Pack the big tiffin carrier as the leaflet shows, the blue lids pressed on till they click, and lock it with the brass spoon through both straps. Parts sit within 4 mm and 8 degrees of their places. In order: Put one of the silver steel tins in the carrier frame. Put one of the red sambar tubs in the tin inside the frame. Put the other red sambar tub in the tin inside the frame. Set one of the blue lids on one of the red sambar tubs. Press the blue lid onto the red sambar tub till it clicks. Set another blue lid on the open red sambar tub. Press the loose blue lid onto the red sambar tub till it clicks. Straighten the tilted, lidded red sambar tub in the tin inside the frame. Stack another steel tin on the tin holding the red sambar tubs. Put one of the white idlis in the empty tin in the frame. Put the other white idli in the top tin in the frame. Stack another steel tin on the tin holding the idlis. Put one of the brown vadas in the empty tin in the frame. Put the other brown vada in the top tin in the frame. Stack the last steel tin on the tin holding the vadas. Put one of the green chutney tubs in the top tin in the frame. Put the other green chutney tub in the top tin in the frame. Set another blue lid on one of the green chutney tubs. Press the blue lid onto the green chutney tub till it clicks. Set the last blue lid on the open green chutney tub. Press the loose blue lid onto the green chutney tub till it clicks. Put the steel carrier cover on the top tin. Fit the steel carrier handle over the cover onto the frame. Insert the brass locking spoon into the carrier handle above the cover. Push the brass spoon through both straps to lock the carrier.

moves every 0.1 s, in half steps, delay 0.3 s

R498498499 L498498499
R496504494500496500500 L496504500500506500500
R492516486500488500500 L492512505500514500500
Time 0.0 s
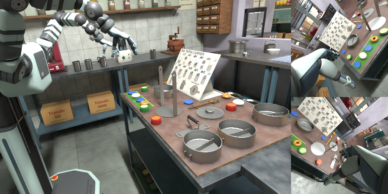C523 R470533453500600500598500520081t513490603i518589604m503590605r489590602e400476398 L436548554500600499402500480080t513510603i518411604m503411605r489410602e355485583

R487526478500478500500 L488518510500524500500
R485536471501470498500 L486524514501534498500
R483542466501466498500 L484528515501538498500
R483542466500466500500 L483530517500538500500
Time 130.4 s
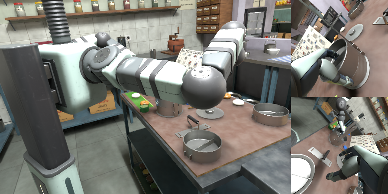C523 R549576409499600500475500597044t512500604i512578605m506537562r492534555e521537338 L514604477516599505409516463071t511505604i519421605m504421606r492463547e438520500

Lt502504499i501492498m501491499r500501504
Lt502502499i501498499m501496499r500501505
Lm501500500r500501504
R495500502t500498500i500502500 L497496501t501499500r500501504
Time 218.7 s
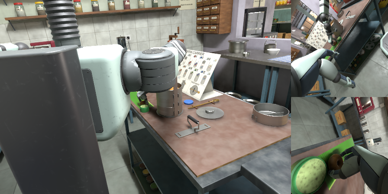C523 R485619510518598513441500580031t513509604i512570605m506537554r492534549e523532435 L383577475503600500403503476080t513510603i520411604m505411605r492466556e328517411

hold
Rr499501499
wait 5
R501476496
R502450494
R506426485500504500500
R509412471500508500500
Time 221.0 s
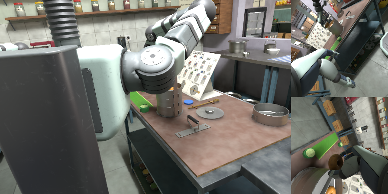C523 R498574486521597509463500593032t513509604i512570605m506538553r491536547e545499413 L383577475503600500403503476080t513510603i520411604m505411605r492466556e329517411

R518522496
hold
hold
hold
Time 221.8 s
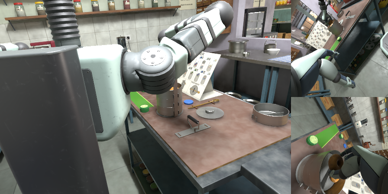C523 R513579478522597506470500595032t513509604i512570605m506538553r491536547e554504406 L383577475503600500403503476080t513510603i520411604m505411605r492466556e329517411

hold
hold
hold
hold
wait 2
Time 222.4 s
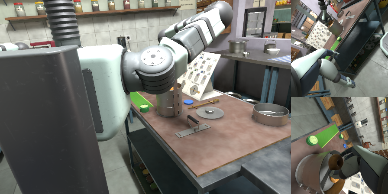C523 R512579478522597506470500595032t513509604i512570605m506538553r491536547e554503406 L383576475503600500403503476080t513510603i520411604m505411605r492466556e329517411

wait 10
R501516498501502503500
R500534500
R503540499500502500500
R503540499
R501536498
R501532498
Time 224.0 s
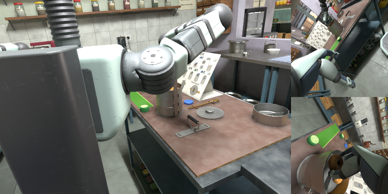C523 R512584478521598506471500596032t513509604i512570605m506538553r491536547e554505407 L383576475503600500403503476080t513510603i520411604m505411605r492466556e328517411

R501520496
hold
hold
R501498498t499515498
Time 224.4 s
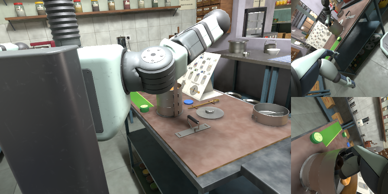C523 R512591478521598506471500596032t513509604i512570605m506538553r491536547e554509409 L383577475503600500403503476080t513510603i520411604m505411605r492466556e329517411

hold
hold
hold
hold
hold
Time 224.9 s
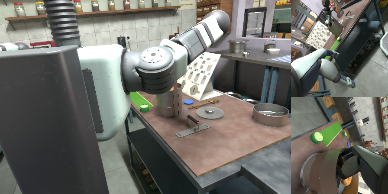C523 R512592478521598506471500596032t511509604i512570605m506538553r491536547e554510410 L383576475503600500403503476080t513510603i520411604m505411605r492466556e329517411

hold
hold
Rt502515498
hold
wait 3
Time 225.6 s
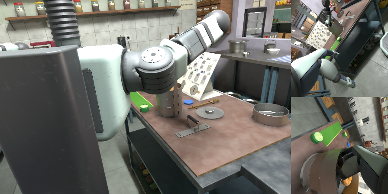C523 R512592478521598506471500596032t511509604i512570605m506538553r491536547e554510410 L383576475503600500403503476080t513510603i520411604m505411605r492466556e329517411

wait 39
Rt502515499
hold
hold
hold
hold
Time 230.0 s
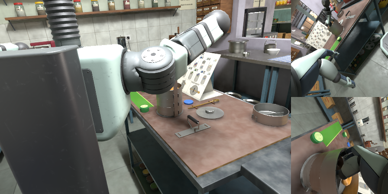C523 R512592478521598506471500596032t512509604i512570605m506538553r491536547e554510410 L383576475503600500403503476080t513510603i520411604m505411605r492466556e329517411

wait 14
Rt500515498
hold
hold
hold
hold
hold
hold
hold
hold
hold
hold
hold
hold
Rt500509499i501491499
Rt500502500i500498500
Rt500499500i500501500
hold
Rt500499500i500501500
Rt500499500
Rt500496500i500504500
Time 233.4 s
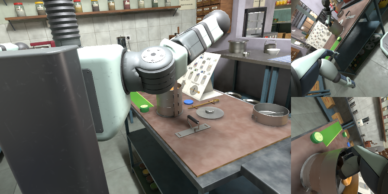C523 R512592478521598506471500596034t513508604i512571605m506538553r491536547e554510410 L383576475503600500403503476080t513510603i520411604m505411605r492466556e329517411

hold
Ri500502500m500499502r500499502
Rt500499500m500499505r500498505
R501492498r501498506
R501472498t500501500m500500505
R500452494m500500504r500500504e502484488
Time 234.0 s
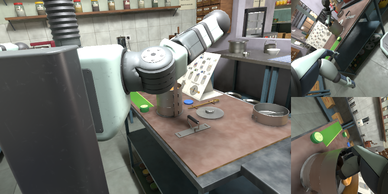C523 R512592478521598506471500596040t512504604i512575605m506538553r491536547e554510410 L383576475503600500403503476080t513510603i520411604m505411605r492466556e328517411

R500440487500502500500m500500504r500500503
R504432478501504503500
R506420466504504501500
R513410454504506501500
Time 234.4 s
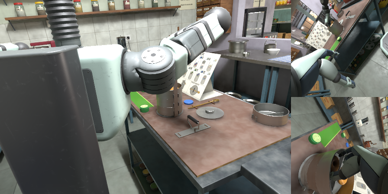C523 R512587478521598506471500596039t513504604i512575605m506537559r492534553e554507408 L383577475503600500403503476080t513510603i520411604m505411605r492466556e328517411

R522410446504508501500
R537418446504508501500
R556430448504506501500
R573446453504506501500e541530424
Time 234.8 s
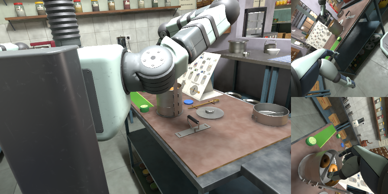C523 R513572473520598508474498596039t513504604i512575605m506537562r492534555e557500399 L383577475503600500403503476080t513510603i520411604m505411605r492466556e329517411

R589466461502506501500e541548430
R599484471502506501500e536560439
R601498480e531566445
R603508483503502499500m500500501e522564453
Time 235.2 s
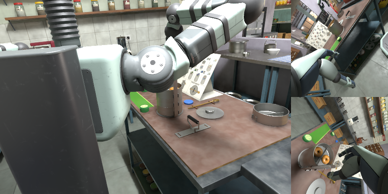C523 R525554461519598510480494598039t513504604i512575605m506537562r492534555e564501381 L383576475503600500403503476080t513510603i520411604m505411605r492466556e329517411

R602516485503504499500
R601522482
R601526480
R598530479502504501500
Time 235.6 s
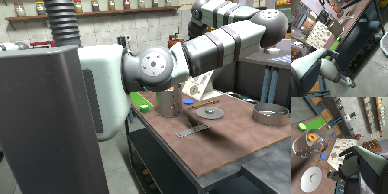C523 R547553456519598511482492598039t513504604i512575605m506537562r492534555e571515368 L384576475503600500403503476080t513510603i520411604m505411605r492466556e329517411

R595534476
R592534471503504499500
R592534466
R592532464503502499500
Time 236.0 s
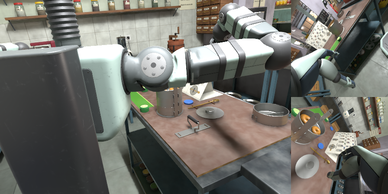C523 R569559453518598512485491598039t513504604i512575605m506537563r492534555e573528361 L384576475503600500403503476080t513510603i520411604m505411605r492466556e329517411

R592530464503504499500
R593528462503504499500
R591524462
R591522462503504499500
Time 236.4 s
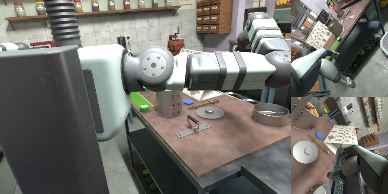C523 R590567446518597513487489599039t513504604i512575605m506537563r492534555e573537356 L384576475503600500403503476080t513510603i520411604m505411605r492466556e329517411

R593522462
R591526462
R586532464500504500500
R573538470503504499500
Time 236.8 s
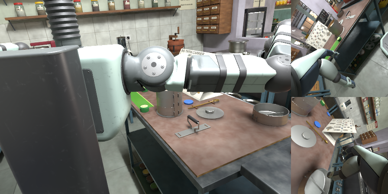C523 R608572439518597514489488599039t513504604i512575605m506537563r492534555e572538355 L384576475502600500403503476080t513510603i520411604m505411605r492466556e329517411

R547540477
R525534486
R507516494500502500500
R499502497
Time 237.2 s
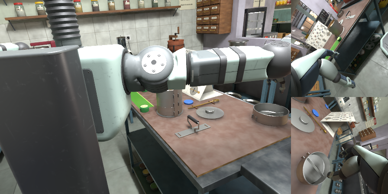C523 R630580431519597515491487599039t513504604i512575605m506537563r492534555e573531361 L384576475502600500403502476080t513510603i520411604m505411605r492466556e329517411

hold
hold
hold
hold
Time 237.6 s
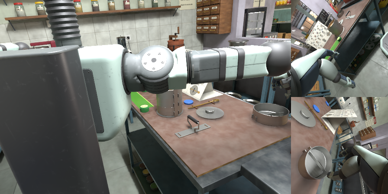C523 R633585430519597515491486599039t513504604i512575605m506537563r492534555e573531362 L384576474502600500403502476080t513510603i520411604m505411605r492466556e329517411

R496496499
R494496498
hold
hold
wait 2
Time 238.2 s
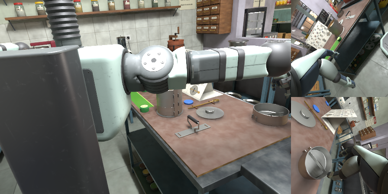C523 R633585430519597515492487599039t513504604i512575605m506537563r492534555e573531362 L384576475502600500403502476080t513510603i520411604m505411605r492466556e329517411

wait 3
Rt500498500i501502500m499500504
Rt500493500i503508500m499504520
Rt500488500i505512500m499524537
Rt500488499i505509500m499543537
Rt500492499i505507499m500548523
Rt500496499m502531506
Rm502516499
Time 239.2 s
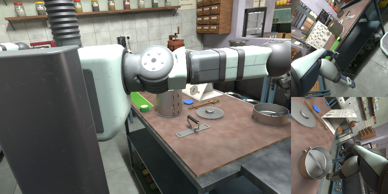C523 R633585430519597515492486599051t512498605i515582605m504540583r492534555e573531362 L384576475502600500403502476080t513510603i520411604m505411605r492466556e329517411

Rm501506499
hold
hold
hold
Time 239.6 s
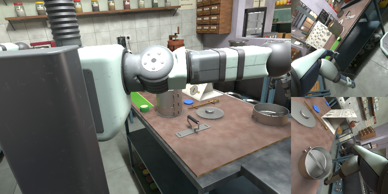C523 R633585430519597515492486599081t512490603i520589604m505586605r492534555e573531362 L384576475502600500403502476080t513510603i520411604m505411605r492466556e329517411

R499498497
R499506497e499506502 L499506497e501506503
R499520497e500522500 L499522497e501522503
R497536497e500538500 L498538499e501536503
R496546499e500544500 L498548499e501544503
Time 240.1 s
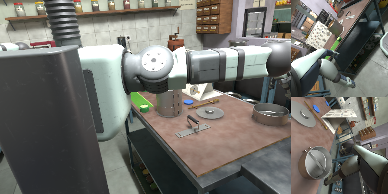C523 R633585429519597515492486599081t512489603i520589604m505590605r492534555e573531362 L384576475502600500403502476080t513510603i520411604m505411605r492466556e329517411

R498550499e500544500 L498550499e501542503
R498542499e500542500 L499544497e500540500
R499538497e500542500 L499538497e500542500
R497530497e499540502 L496532499e500542500
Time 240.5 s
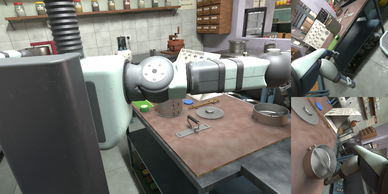C523 R633594429519597515492487599081t512489603i520589604m505590605r492534555e573538362 L384586475502600500403502476080t513510603i520411604m505411605r492466556e329524412

R499514497e500526504 L496518499e499526502
R498502499
hold
hold
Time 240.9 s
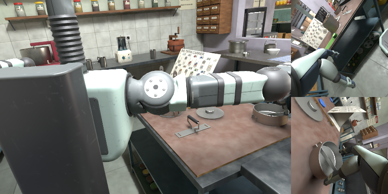C523 R633602429519597515492486599081t512489603i520589604m505590605r492534555e573547362 L384593474502600500403502476080t513510603i520411604m505411605r492466556e329533412

hold
hold
hold
hold
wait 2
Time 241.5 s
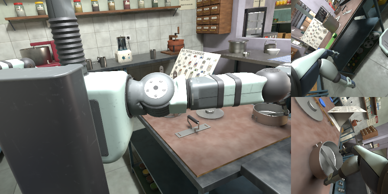C523 R633602430519597515492486599081t512489603i520589604m505590605r492534555e573548362 L384594474502600500403502476080t513510603i520411604m505411605r492466556e329534411

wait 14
R502510501498498499500
R503524503
R503532503
R500536500501498498500
R499536497
R497534497500500500500
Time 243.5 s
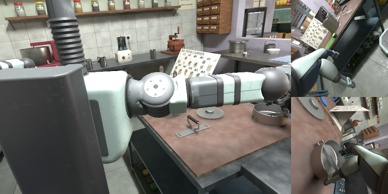C523 R633605430519597514491487599081t512489603i520589604m505590605r492534555e573548363 L384594474502600500403502476080t513510603i520411604m505411605r492466556e329534411

R497532497
R499528497
R499516497
R498504499
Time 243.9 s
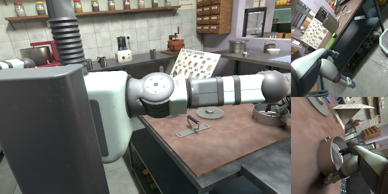C523 R634613430519597514490488599081t512489603i520589604m505590605r492534555e573550363 L384594474502600500403502476080t513510603i520411604m505411605r492466556e329534411

hold
Ri500498501m500498500
Ri500495501m500495500
hold
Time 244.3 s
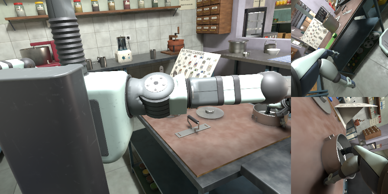C523 R634618430519597514490488599081t512489603i520589604m505590605r492534555e573551364 L384594475502600500403502476080t513510603i520411604m505411605r492466556e329534411

Ri500501500m500495500
Rm500495500
Rm500495500
Rm500495500
Rt500509503i500494502
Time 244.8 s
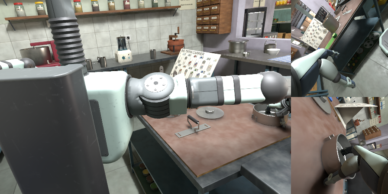C523 R634618430519597514490488599081t512489603i520586605m505585605r492534555e573551363 L384594475502600500403502476080t513510603i520411604m505411605r492466556e329534411

Rt501529504i499484503m500487499r500500498
Rt502548499i499475503m500478497
Rt502549495i499472502m500473495r500500497
Rt502546493i499472500m499469493
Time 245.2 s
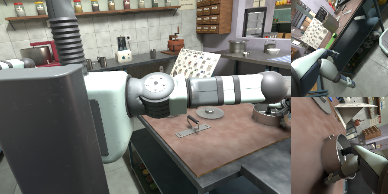C523 R634618430519597514490487599079t512492604i520587605m505581605r492534555e573551363 L384594475502600500403502476080t513510603i520411604m505411605r492466556e329534411

Ri499471499r500500498
Rm499469493r500500498
Ri499474499r500500498
hold
Ri499475500r500500498
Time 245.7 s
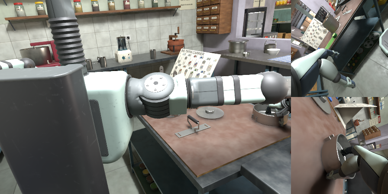C523 R634617430519597515490487599066t512501606i520581606m505580605r492534552e573551363 L384594475502600500403502476080t513510603i520411604m505411605r492466556e329534411

hold
hold
Rr500501499
hold
hold
hold
Rt502545494r500501499
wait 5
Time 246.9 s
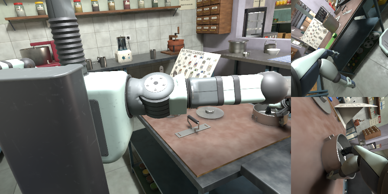C523 R634618430519597515490487599066t512501606i520580606m505580605r492536547e573551363 L384594474502600500403502476080t513510603i520411604m505411605r492466556e329534411

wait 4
R497490497e499490502 L499490497e501490503
R497474497e499474502 L499474497e501474503
R498456499e499458502 L499460497e501460503
R498444499e499454502 L498452499e501454503
R496438499e500454500 L496446499e502452501
R496446499e500456500 L496450499e502454501
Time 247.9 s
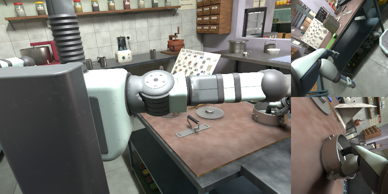C523 R634615430519597514490488599066t512501606i520580606m505580605r492536547e573548363 L384591475502600500403502476080t513510603i520411604m505411605r492466556e329532411

R498454499e500458500 L499458497e501458503
R498466499e499462502 L499470497e501462503
Re499476502 Le501476503
hold
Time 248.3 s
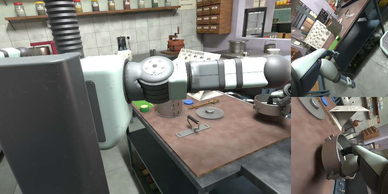C523 R634605430519597514490488599066t512501606i520580606m505580605r492536547e573538363 L384581475502600501403503476080t513510603i520411604m505411605r492466556e329522411

hold
Rt503544494m499469494
hold
hold
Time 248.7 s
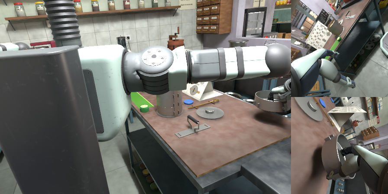C523 R634600430519597514490488599066t512501606i520580606m505580605r492536547e573533363 L384577474502600500403502476080t513510603i520411604m505411605r492466556e329517411

hold
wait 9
R476492502502502501500
R453486506
R429480512e495532445
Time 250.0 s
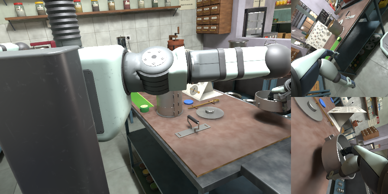C523 R634600430519597514490488599066t512501606i520580606m505579606r492536547e573533363 L384576474502600500403502476080t513510603i520411604m505411605r492466556e329517411

R413478514499502502500
R408476512
R407472514502502501500
R406474516501504503500
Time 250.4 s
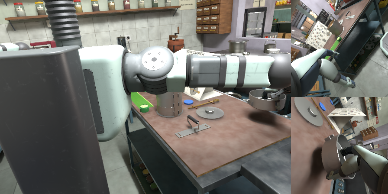C523 R625598432519597514491487599066t512501606i520580606m505579606r492536547e573538355 L384576474502600500403502476080t513510603i520411604m505411605r492466556e329517411

R406476516 L498498499
R406476516501502503500
R404478515501502503500
R406478516501502503500
